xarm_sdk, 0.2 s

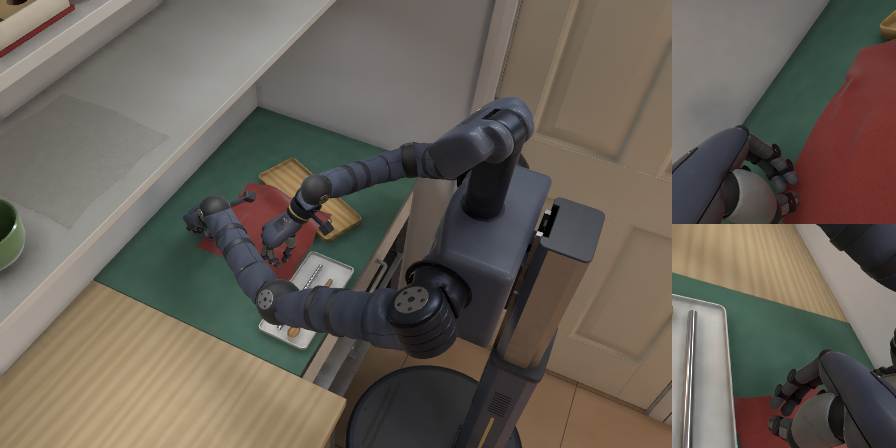R 498 3 851, 0 1 -100, 62 79 1, 4, tips 15 37 125, 23 56 126, 6 56 125, -10 40 66, -21 38 60. L 717 -3 827, 0 0 -100, -88 48 0, 4, tips 15 -37 124, 24 -56 125, 6 -56 125, -10 -40 66, -22 -39 59. Base. Camera -54 845 2105, 29 -60 -74, -89 -45 2
right.set_servo_cartesian([497.9, 2.9, 851.4, 179.5, -0.1, 142.0])
right.set_gripper_position(38)
right.move_thumb(14.8, 36.9, 124.8)
right.move_index(23.3, 56.1, 125.8)
right.move_middle(6.2, 56.2, 125.4)
right.move_ring(-10.0, 40.0, 65.9)
right.move_little(-21.4, 38.5, 59.8)
left.set_servo_cartesian([717.0, -2.7, 826.7, 179.9, 0.0, -118.4])
left.set_gripper_position(37)
left.move_thumb(15.0, -37.1, 124.1)
left.move_index(23.8, -56.3, 125.2)
left.move_middle(6.4, -56.3, 125.1)
left.move_ring(-9.7, -40.3, 66.4)
left.move_little(-21.7, -38.8, 59.3)
base.move(0.0, 0.0, 0.0)

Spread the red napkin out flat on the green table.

right.set_servo_cartesian([498.1, 2.9, 844.3, 179.5, -0.2, 141.9])
right.set_gripper_position(36)
right.move_thumb(14.9, 37.0, 124.8)
right.move_index(23.3, 56.0, 125.8)
right.move_middle(6.2, 56.1, 125.3)
right.move_ring(-10.2, 40.6, 66.2)
right.move_little(-21.1, 38.4, 59.8)
left.set_servo_cartesian([717.2, -2.8, 824.5, 179.9, 0.0, -118.4])
left.set_gripper_position(35)
left.move_thumb(14.6, -37.5, 124.4)
left.move_index(23.8, -56.5, 125.3)
left.move_ring(-9.8, -40.4, 66.2)
left.move_little(-21.5, -38.8, 59.2)
